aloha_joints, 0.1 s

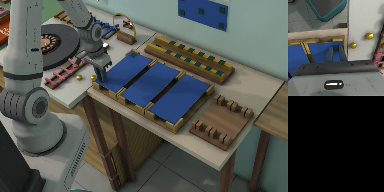R joints 13 26 134 0 19 14, 420 -81 47, 0 0 -100, 45 89 0, 20. Torso joints 523. Base. Camera -527 -578 962, 67 23 -71, 22 -97 -11
[0.222, 0.458, 2.347, 0.001, 0.335, 0.241, 0.18, 0.523, 0.000, 0.000, 0.000]

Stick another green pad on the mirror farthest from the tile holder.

[0.221, 0.464, 2.347, 0.001, 0.330, 0.238, 0.07, 0.523, 0.000, 0.000, 0.000]
